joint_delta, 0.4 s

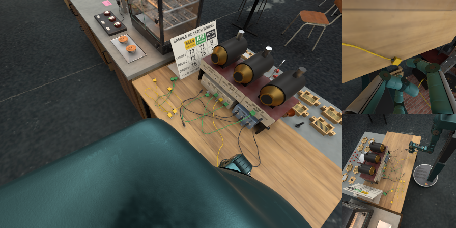R joints -4 -6 109 6 -99 122, 308 -44 59, -26 -49 -83, -39 -74 55, 41, tips 0 29 106, 25 14 153, -25 14 152. Torso joints 835. Base. Head 61 60. Camera 62 58 852, 24 43 -87, 87 -49 0

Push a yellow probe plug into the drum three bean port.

R513490504501510512499t500500500i500499500m500500500
